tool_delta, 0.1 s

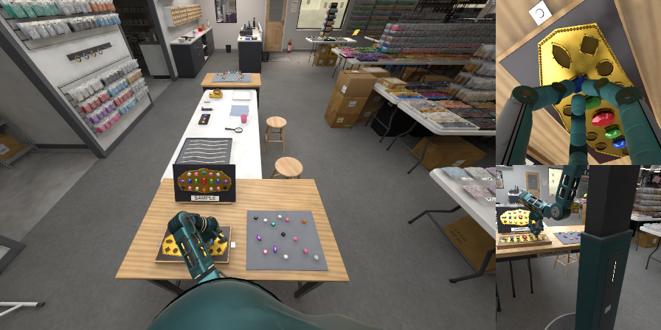R -168 773 293, 0 100 0, -88 0 -48, 10, tips 0 -14 152, 12 7 152, -10 6 153. Base. Head -19 45. Camera 833, 0 71 71, 100 0 0

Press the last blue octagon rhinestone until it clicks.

R500500502500500500491t500504501i496497500m505497500 B500500500
